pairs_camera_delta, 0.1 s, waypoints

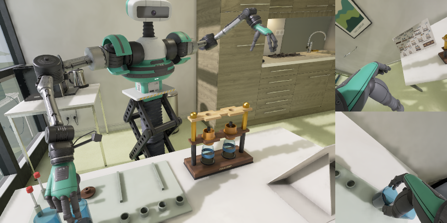R -264 281 544, 5 92 39, 31 35 -88, 54, tips 15 12 125, 24 81 126, 6 81 126, -10 40 66, -21 39 60. L 525 -348 1042, 5 92 38, -61 -28 74, 96, tips 15 12 123, 21 -106 124, 4 -106 125, -13 -107 122, -28 -104 102. Base. Camera 1309, -5 -92 -38

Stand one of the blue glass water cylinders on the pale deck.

R: position x=+0 y=+0 z=+0 rotation rx=+0.0 ry=+0.5 rz=+0.2 grip=-17 thumb thumb_x=+1 thumb_y=+23 thumb_z=-4 index index_x=-1 index_y=-11 index_z=-2 middle middle_x=+0 middle_y=-12 middle_z=-3 ring ring_x=+0 ring_y=+0 ring_z=-6 little little_x=+1 little_y=+0 little_z=-5 | L: position x=-1 y=+0 z=-1 rotation rx=-0.2 ry=-0.4 rz=-0.3 | base forward=+0 left=+0 turn_left=+0.0
